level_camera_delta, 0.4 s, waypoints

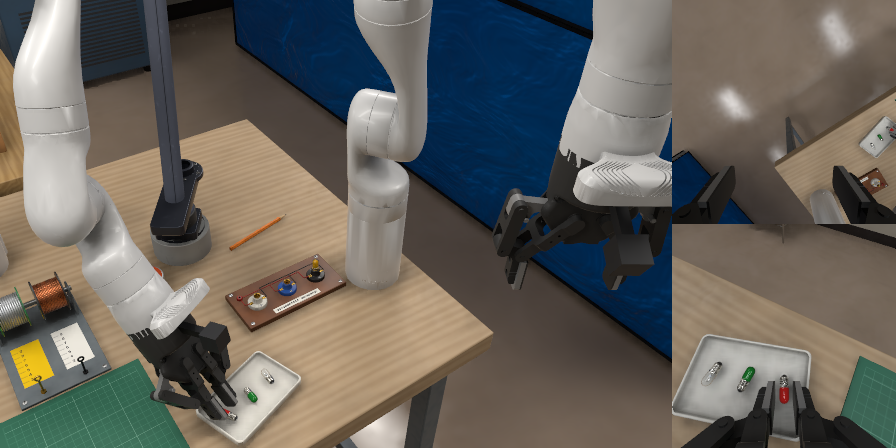R -143 711 500, 50 83 -24, -43 0 -90, 17. L 225 418 437, 0 100 0, -100 0 -1, 85. Camera 748, 1 64 77, 100 -2 0

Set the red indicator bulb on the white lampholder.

R502504498 L500500500
